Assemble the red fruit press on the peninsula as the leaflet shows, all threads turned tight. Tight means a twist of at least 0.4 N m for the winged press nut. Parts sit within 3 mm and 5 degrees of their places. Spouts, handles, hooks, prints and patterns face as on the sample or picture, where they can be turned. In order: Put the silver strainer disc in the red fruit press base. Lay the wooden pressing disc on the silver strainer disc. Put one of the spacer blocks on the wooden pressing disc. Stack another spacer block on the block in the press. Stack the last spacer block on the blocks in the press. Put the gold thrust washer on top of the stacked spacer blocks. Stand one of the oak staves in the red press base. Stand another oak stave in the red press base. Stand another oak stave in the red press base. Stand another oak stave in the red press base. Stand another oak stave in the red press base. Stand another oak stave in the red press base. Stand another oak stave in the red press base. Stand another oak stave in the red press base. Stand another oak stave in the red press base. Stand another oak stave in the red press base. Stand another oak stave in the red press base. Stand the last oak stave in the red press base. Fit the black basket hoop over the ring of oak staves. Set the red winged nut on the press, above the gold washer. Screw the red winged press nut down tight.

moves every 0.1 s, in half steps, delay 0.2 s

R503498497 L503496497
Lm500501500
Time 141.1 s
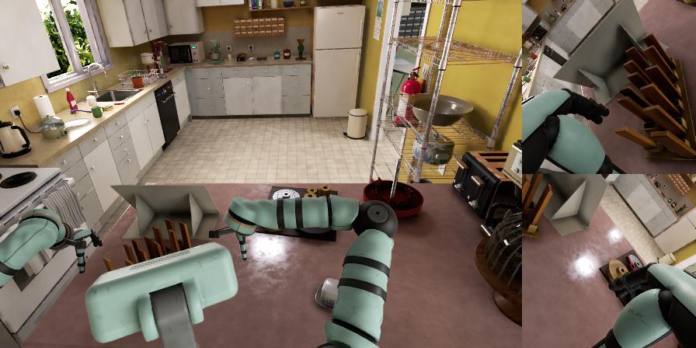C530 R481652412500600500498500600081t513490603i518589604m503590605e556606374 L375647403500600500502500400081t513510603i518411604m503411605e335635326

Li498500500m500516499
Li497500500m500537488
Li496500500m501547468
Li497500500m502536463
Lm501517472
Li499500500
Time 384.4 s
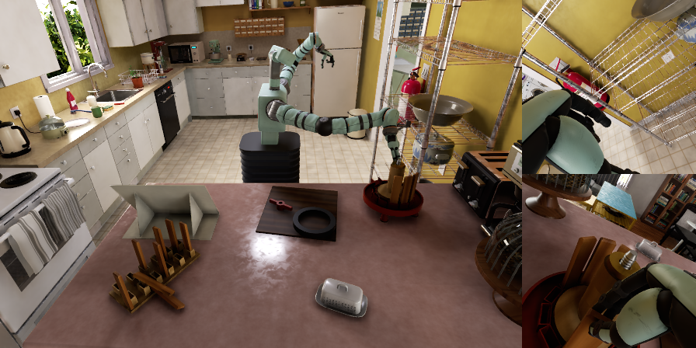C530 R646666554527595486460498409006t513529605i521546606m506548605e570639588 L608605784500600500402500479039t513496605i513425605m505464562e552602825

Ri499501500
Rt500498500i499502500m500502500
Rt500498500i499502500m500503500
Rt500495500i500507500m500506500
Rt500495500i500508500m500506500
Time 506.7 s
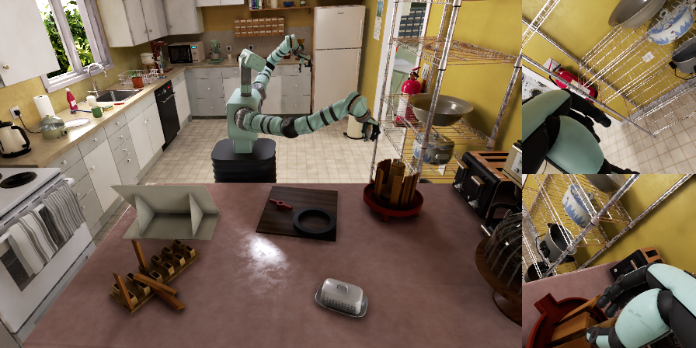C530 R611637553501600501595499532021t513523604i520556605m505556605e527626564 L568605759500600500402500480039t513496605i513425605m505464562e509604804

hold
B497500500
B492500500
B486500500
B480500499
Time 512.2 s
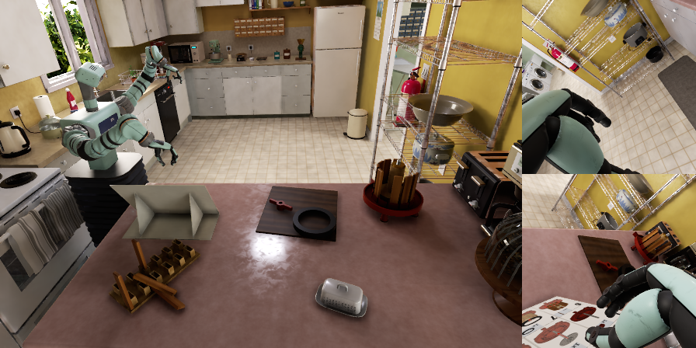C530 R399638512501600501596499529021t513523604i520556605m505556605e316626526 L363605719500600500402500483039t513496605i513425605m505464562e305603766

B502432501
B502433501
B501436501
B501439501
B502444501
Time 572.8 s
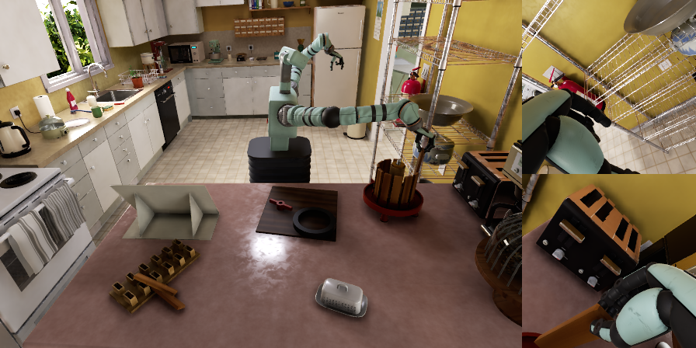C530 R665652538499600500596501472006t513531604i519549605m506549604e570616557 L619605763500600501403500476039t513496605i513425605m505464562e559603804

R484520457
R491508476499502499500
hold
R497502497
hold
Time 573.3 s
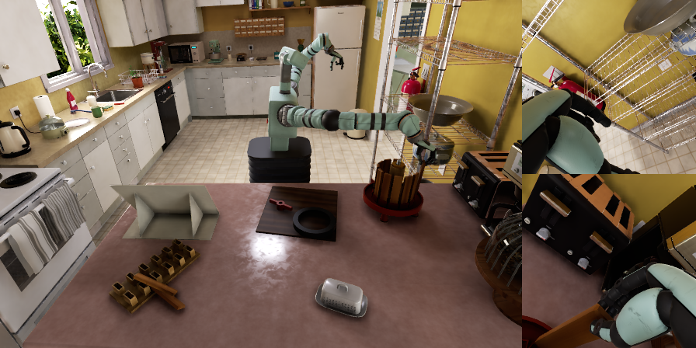C530 R663657530499600500594500467006t513531604i519549605m506549604e570618556 L619605763500600501403500476039t513496605i513425605m505464562e559603804

hold
hold
R499504496
R497506494
hold
R497504497
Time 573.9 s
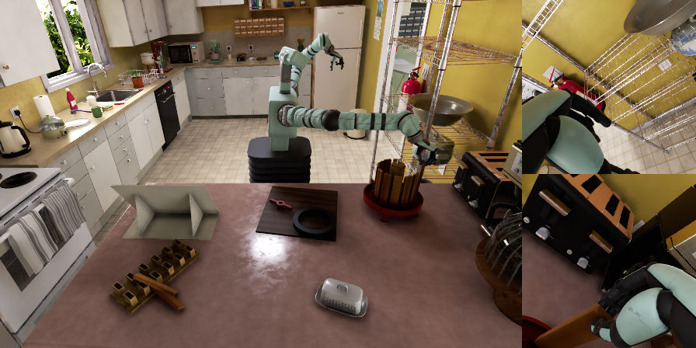C530 R663658529499600500594500467006t513531604i519549605m506549604e569618556 L619605763500600501403500476039t513496605i513425605m505464562e559603804

hold
hold
R483500497502496496500
R469502499500492492500
R475510499
R487518498
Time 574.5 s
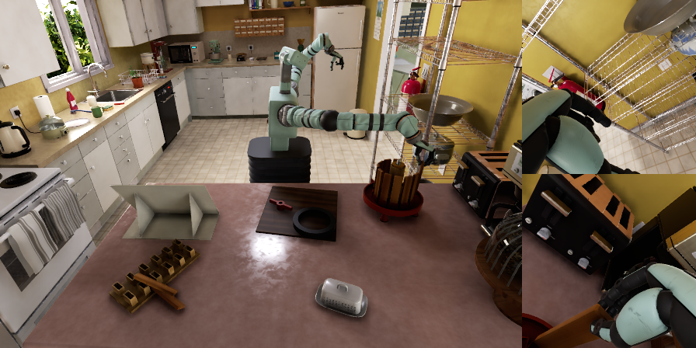C530 R660658530503600499595497470006t513531604i519549605m506549604e564618553 L620605763500600501403500476039t513496605i513425605m505464562e559603804

R497526497
R500532497t500514494m499493497
R497534497
R496532496
R497520497
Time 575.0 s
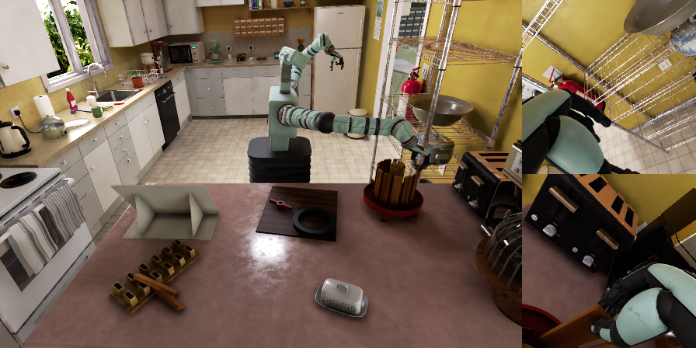C530 R658664530503600500595497470006t512531604i519549605m505549604e562620552 L619605763500600501403500476039t513496605i513425605m505464562e559603804

hold
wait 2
Rt501507498i500496499m500497499
R499500496t500501500i500499500m500499500
Rt500499500i500501500m500501500
Rt500499500i500502500m500502500
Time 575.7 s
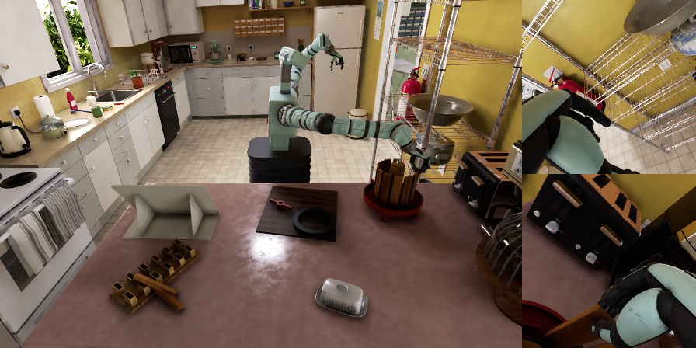C530 R658667530503600500595497470006t512530604i520549605m505549605e563620552 L619605763500600501403500476039t513496605i513425605m505464562e559603804

R497502497t500498500i500503500m500503500
Rt500498500i500503500m500503500
Rt500496500i500503500m500503500
Rt500496500i500503500m500503500
Rt501496500i500503500m500503500
R499498496
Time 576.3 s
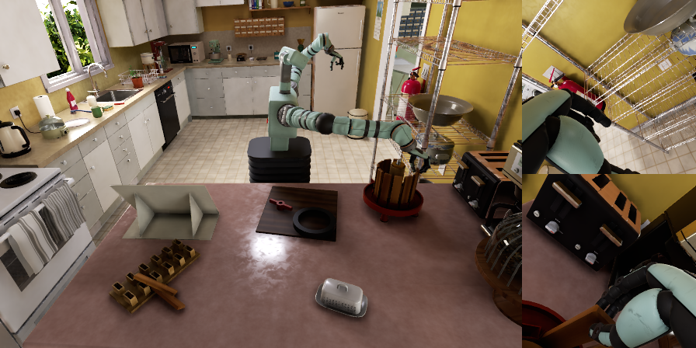C530 R658666530503600500595497470015t512526604i520553605m505554605e562620552 L619605763500600501403500476039t513496605i513425605m505464562e559603804

R497486497
R497472497
R497462497
R497460497
R499468496
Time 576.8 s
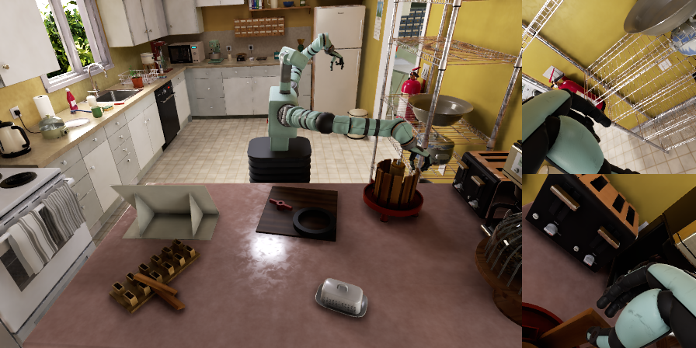C530 R658662530503600500595497470020t513523604i520556605m505556605e562619553 L619605763500600501403500476039t513496605i513425605m505464562e559603804

R499482496
R499494496
R497500497
hold
hold
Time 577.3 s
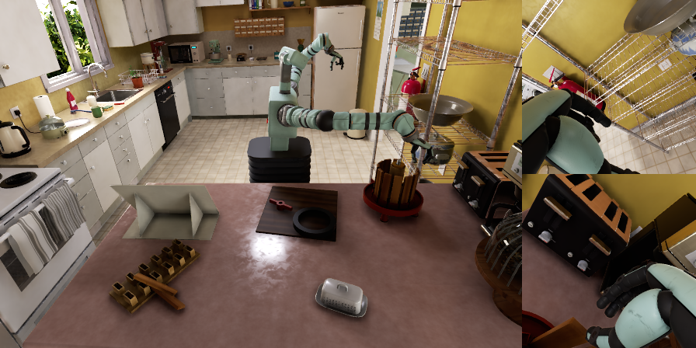C530 R658655530503600500595497470020t513523604i520556605m505556605e563617553 L619605763500600501403500476039t513496605i513425605m505464562e559603804

Rt500498501i500502501
Rt500492502i500510502m499494497
Rt500480502i497522502m499485482
Rt500473499i495527499m499482469
Rt500474497i495523496m500489466
Ri496513496m500496477
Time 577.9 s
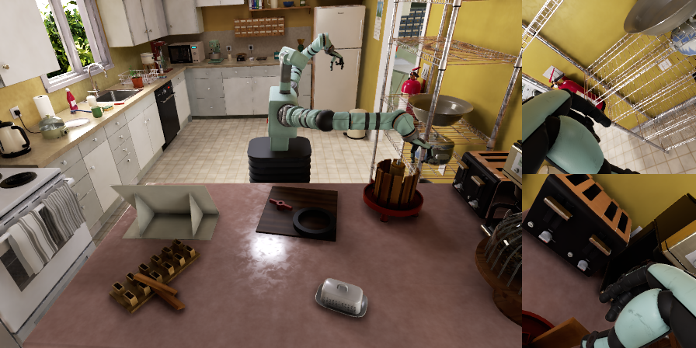C530 R658655530503600500595497470040t513506606i518576607m504541588e563617553 L619605763500600501403500476039t513496605i513425605m505464562e559603804

Ri497506498m501499488
Rm501499494
hold
hold
R499484496
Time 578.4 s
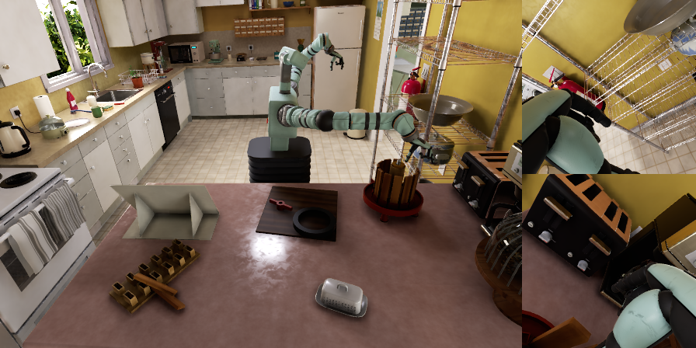C530 R658655530503600500595497470061t513489603i513590604m505537563e563617553 L619605763500600501403500476039t513496605i513425605m505464562e559603804

R499464499500498500500t500502501i500498501
R500458508499492501500
R500462517497484503500t500504501i500498501
R498476524497480506500t500504501
R499486525496478507500t500509503i500494502m500500499
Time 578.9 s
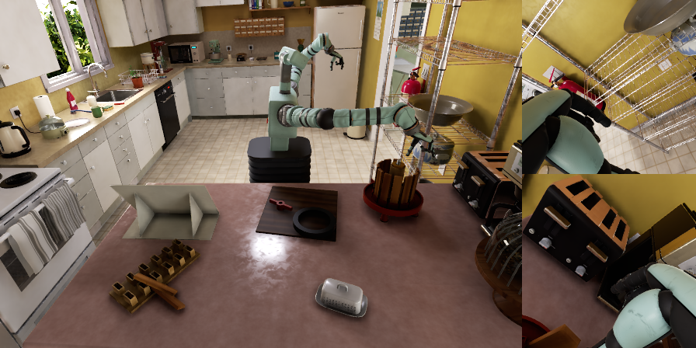C530 R658646532502600498597498476059t512491604i513588604m506537562e564615554 L619605763500600501403500476039t513496605i513425605m505464562e559603804

R501492527494478506500t500504501i500496501m499500500
R501494527494478506500i500496501
R498494527496478507500t500506501i500492502m500500499
R498494527496478507500t500501499i500500499m500500501e518486513
R499492528496478507500t500501499
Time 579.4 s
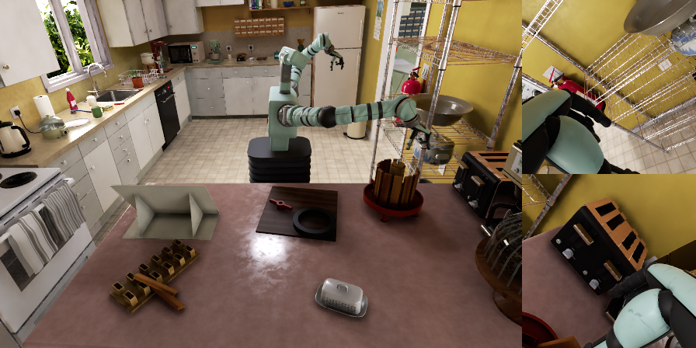C530 R659643540497600493600503497047t512498605i513579607m505537562e566614555 L619605763500600501403500476039t513496605i513425605m505464562e559603804

R498492530494476506500t500499499i499501498m500500501
R499494531493474507500t500502499i500498498
R499492531493474507500t500504500i500496499
R499492534493474507500i500500499
R499492537491472505500t500504500i500496500
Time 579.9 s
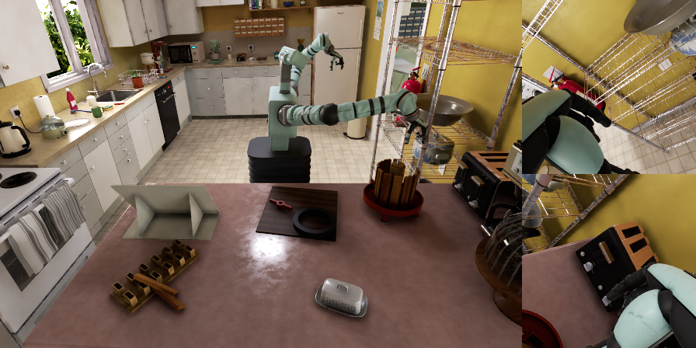C530 R659640549493599485597510520042t513501605i513575606m505537563e568612557 L619605763500600501403500476039t513496605i513425605m505464562e559603804

R498490538491470505500i500497500
R496490540491470505500t500503500i500496500
R498490541490468504500t500503500i500496500
R499490540489468505500t500503500i500496500
R499492534491474505500t500503500i500496500
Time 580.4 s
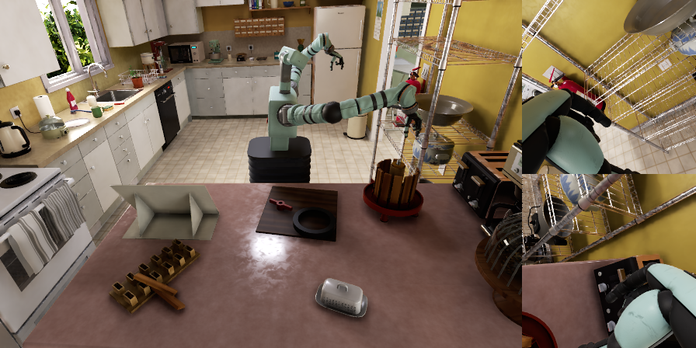C530 R659637560494596474587518546035t513506605i513571606m505537563e571610559 L619605763500600501403500476039t513496605i513425605m505464562e559603804

R497494525494480503500t500503500i500496500
R495498513496488501500t500504500
Rt500504500
Rt500502500i500496500
Rt501508499i501491498m500500498
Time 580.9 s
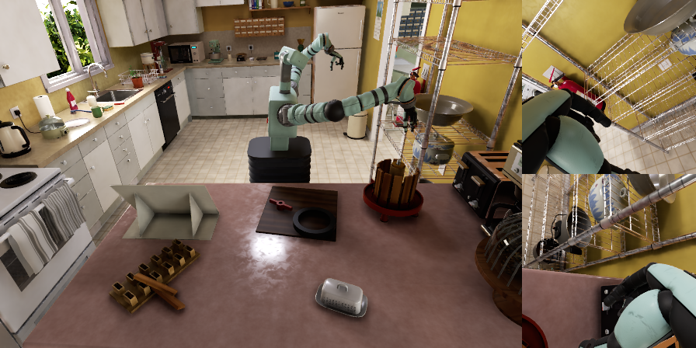C530 R659635566496594467578523558028t513511605i513566606m505537563e573610561 L619605763500600501403500476039t513496605i513425605m505464562e559602804

Rt500501500i500499500m500500499
Ri500503500m500500501 B498500500
Rm500500501 B494500500
B489500500
B484500500
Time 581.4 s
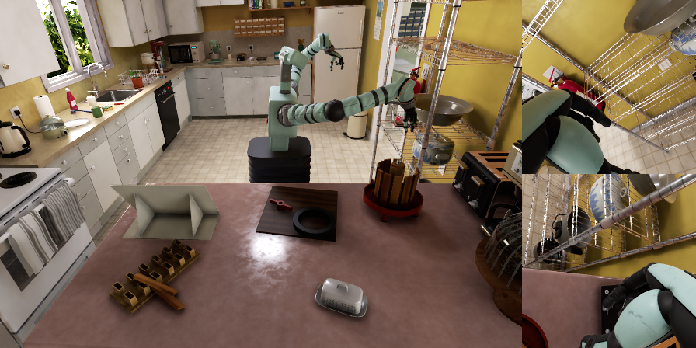C530 R658635566496594467578523558025t513513605i513564605m505537562e572610561 L619605763500600501403500476039t513496605i513425605m505464562e558603805

B480500499
R493500498 B476500499
B471499500
B467499500
B463500499
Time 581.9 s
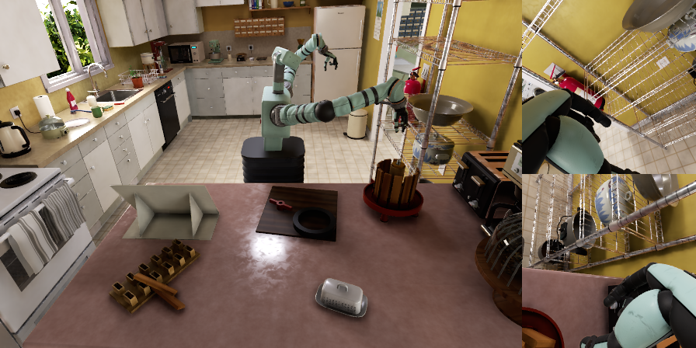C530 R646635566496594467579523557026t513513605i513565605m505537562e559609561 L606605764500600501403500476039t513496605i513425605m505464562e546603805

B460500499
B456500499
B452500499
L496500498 B448500499
B446500499
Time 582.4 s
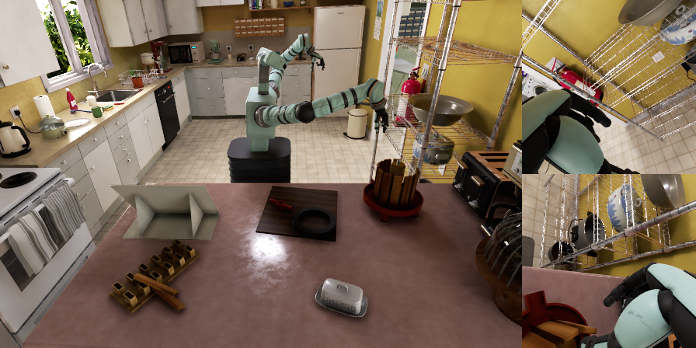C530 R622635567496594467579523557026t513513605i513565605m505537562e536609563 L583605765500600501403500476039t513496605i513425605m505464562e523603807

B443500499
B440500499
B437500498
B435500498
B433500499
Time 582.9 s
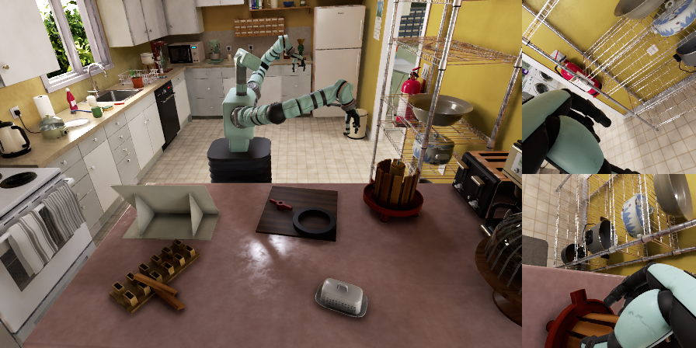C530 R590635569496594467579523557026t513513605i513565605m505537562e504609565 L551605766500600501403500477039t513496605i513425605m505464562e490603809

B431500499
B430500499
B429501499
B427501499
B426501499
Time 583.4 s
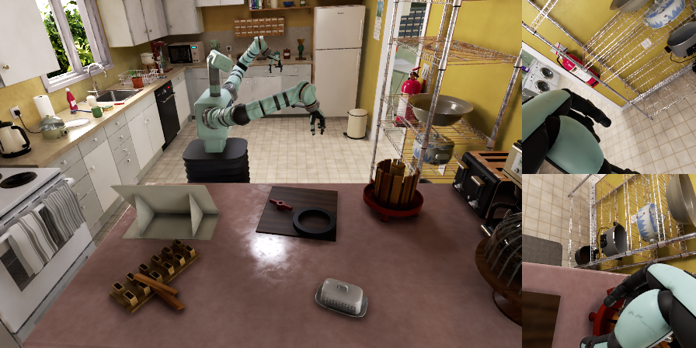C530 R550635571496594467579523557026t513513605i513565605m505537562e465609568 L513605768500600501403500477039t513496605i513425605m505464562e452603811

B426500499
B426500499
B426501499
B427501499
B428501499
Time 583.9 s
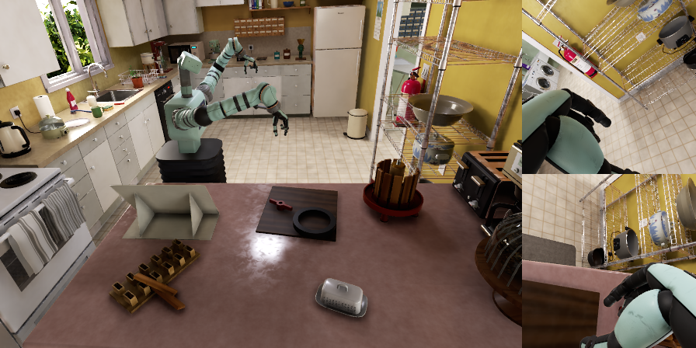C530 R509635573496594467579523556026t513513605i513565605m505537562e424609570 L472605770500600501403500478039t513496605i513425605m505464562e412603814

B428501499
B429501499
L502498493 B431500499
B433500499
B435500499
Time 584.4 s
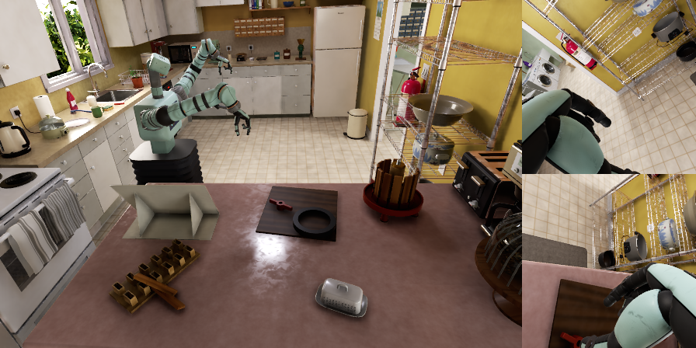C530 R464633577497594467580522556026t513513605i513565605m505537562e386610575 L428604775501600500402501478039t513496605i513425605m505464562e375603816

B438500500
B441500500
B443501499
R499494499501500499500 B445501499
B447501499
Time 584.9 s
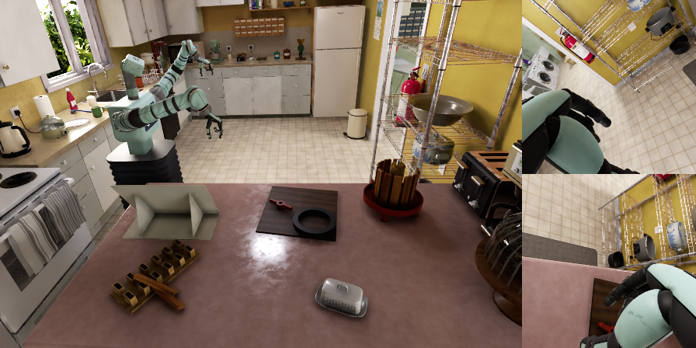C530 R434635578495594467580523556026t513513605i513565605m505537562e354610579 L399605776500600501402500478039t513496605i513425605m505464562e343604818

B451500499
B456500500
B460500500
B464500499
R502498490 B468500499
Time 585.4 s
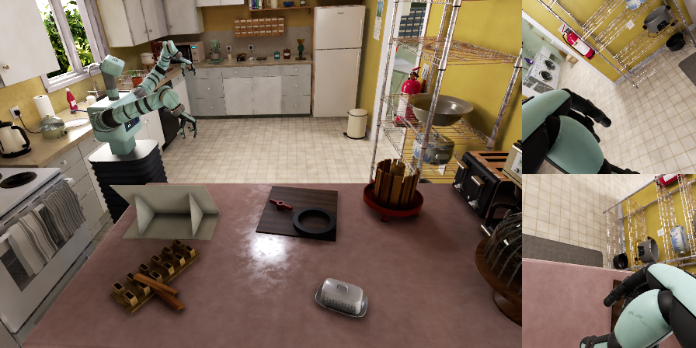C530 R408635581496595468580523556026t513513605i513565605m505537562e328610581 L373605779500600500402500478039t513496605i513425605m505464562e317603821

B472500500
B475500500
R482490504 B479500500
B484500500
B488500500
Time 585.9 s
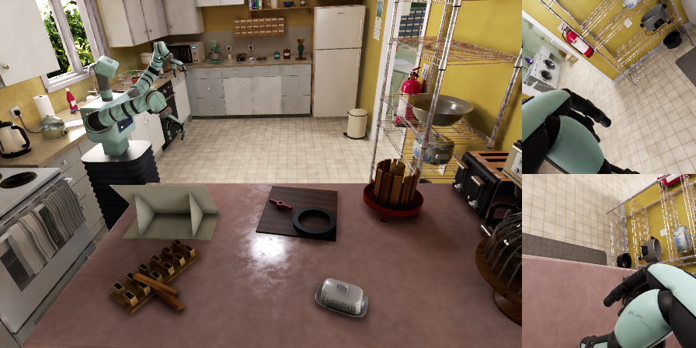C530 R392636579496595468580522556026t513513605i513565605m505537562e308609580 L358605777500600501402500479039t513496605i513425605m505464562e298603823

B493500500
hold
B500497500
B500491500
B501484500
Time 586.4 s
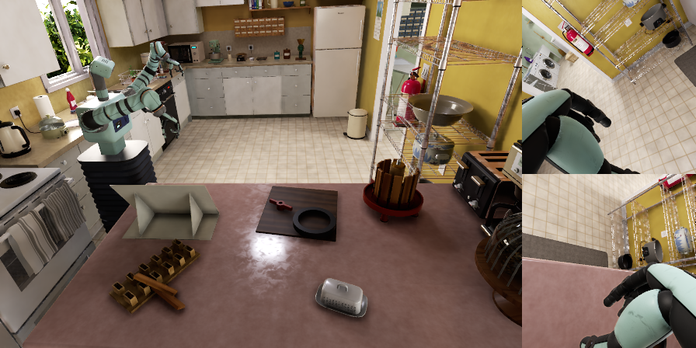C530 R390636581495595468580523556026t513513605i513565605m505537562e305609579 L355606779500600500402500479039t513496605i513425605m505464562e295603823

B501478500
B500472500
B500466500
B501461501
B502456501
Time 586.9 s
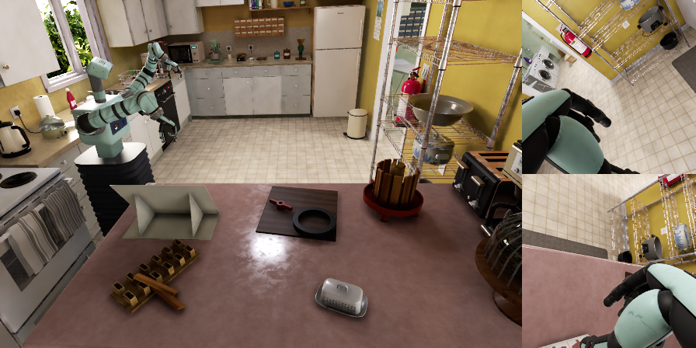C530 R388635568496595468580523556026t513513605i513565605m505537562e304609566 L354605766500600500402500479039t513496605i513425605m505464562e294603809

B502451500
B501447500
B501443501
B501439501
B501436501
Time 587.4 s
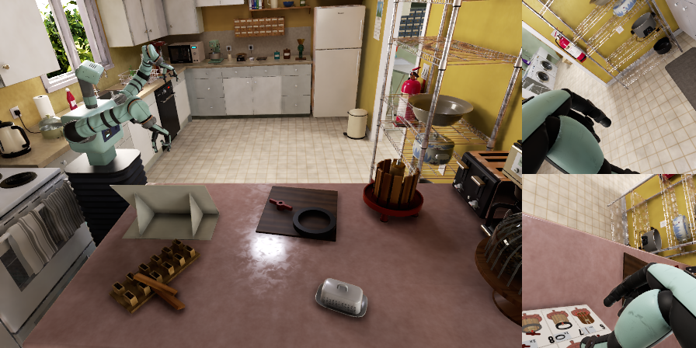C530 R387635540495595468580523556026t513513605i513565605m505537562e303609538 L352606738500600500402500478039t513496605i513425605m505464562e292603782

B502434501
B502431501
B502429500
B501429500
B501428501
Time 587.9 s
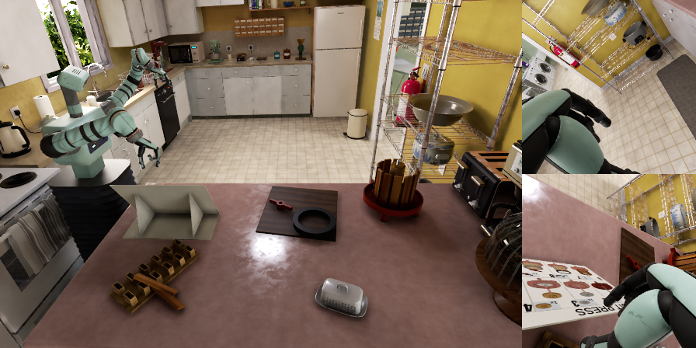C530 R386636503496595468580523556026t513513605i513565605m505537562e301609501 L350605701500600500402500478039t513496605i513425605m505464562e290603745

B502428501
B502429501
B502430501
B502431501
B501434500
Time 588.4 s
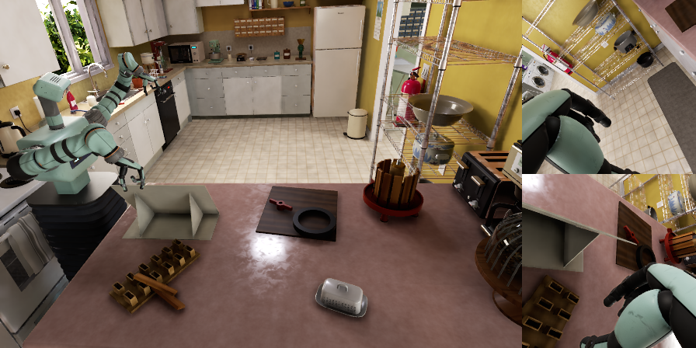C530 R383636463496595468579523556026t513513605i513565605m505537562e299609462 L347605661500600501403500478039t513496605i513425605m505464562e287603705

B501437500
B502440501
B502443501
B501447501
B501452501
